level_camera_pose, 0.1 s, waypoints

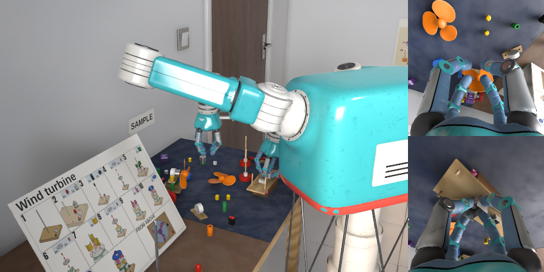R 205 637 1264, -14 99 7, -46 0 -89, 15, tips 0 -14 122, 17 0 123, 0 14 122, -20 0 123. L 6 530 1211, -1 100 0, 73 1 -69, 23, tips 0 18 123, 18 0 123, 0 -18 123, -18 0 123. Base. Camera 689, 0 37 93, 100 1 0
R551659566486599507454500411015t500500500i500500500m500500500r500500500 L502632553499600500573501431023t500500500i500500500m500500500r500500500 B500500500

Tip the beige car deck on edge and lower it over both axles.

R551658566486599507454500411000t500521487i470500480m500471479r531500481 L501633553499600500573501431023
